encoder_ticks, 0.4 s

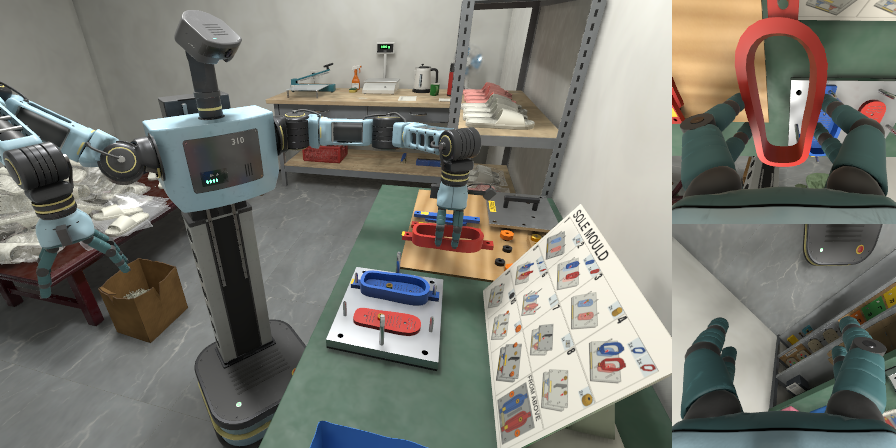R joints 25 132 -21 135 -56 71 112, 303 -360 197, 0 0 -100, 0 100 0, 112, tips 19 -66 131, 19 66 131, -19 66 131, -19 -66 131. L joints 88 52 -79 69 -95 99 -34, 561 376 155, 0 0 -100, 64 -77 0, 69, tips 18 41 131, 19 -44 131, -19 -41 131, -19 39 131. Torso joints 683. Base. Camera 1053 -256 603, -74 47 -48, 55 83 -3
2332,3551,1804,3583,1414,2856,3321,112,19,-66,131,19,66,131,-19,66,131,-19,-66,131,3054,2636,1152,2828,971,3173,1666,69,18,41,131,19,-44,131,-19,-41,131,-19,39,131,683,0,0,2048

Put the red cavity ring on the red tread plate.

2336,3552,1800,3584,1415,2856,3319,112,19,-66,131,19,66,131,-19,66,131,-19,-66,131,3068,2411,1147,2721,957,3172,1783,55,18,13,125,19,1,119,-19,2,118,-19,-2,119,683,0,0,2048
